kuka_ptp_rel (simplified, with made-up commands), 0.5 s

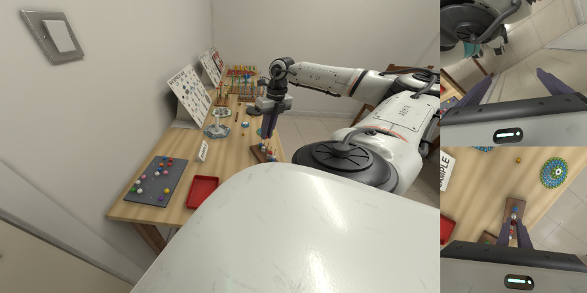R joints 76 118 -75 101 -83 91 24, 207 -626 116, 0 0 -100, -65 -76 0, 17. L joints 21 116 29 136 -35 101 -126, 195 285 290, 0 0 -100, 0 100 0, 128. Torso joints 287. Base. Head -60 39. Camera 113 -74 487, 39 -67 -64, -87 -50 0

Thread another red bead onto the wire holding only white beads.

R: PTP_REL {A1 -1.13, A2 -0.20, A3 -6.03, A4 0.51, A5 -0.90, A6 -7.02, A7 -0.01}
R: GRIP(14.7)
